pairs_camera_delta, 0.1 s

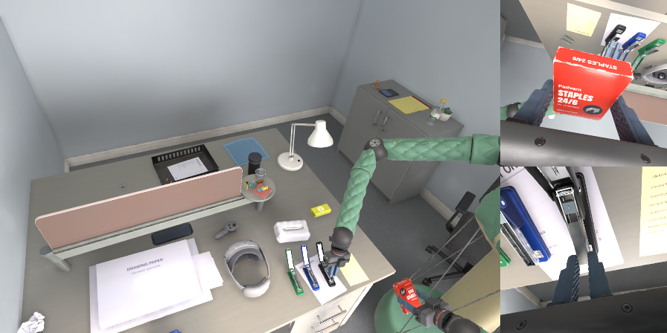R 377 489 1415, -9 90 43, 94 -7 35, 13. L 585 480 1138, -37 -16 92, -92 21 -33, 70. Base. Camera 1345, 7 -73 -68

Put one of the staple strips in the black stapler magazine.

R: position x=-1 y=+2 z=+0 rotation rx=+1.8 ry=+1.9 rz=-3.3 grip=-3 | L: position x=+0 y=+0 z=+0 grip=-5
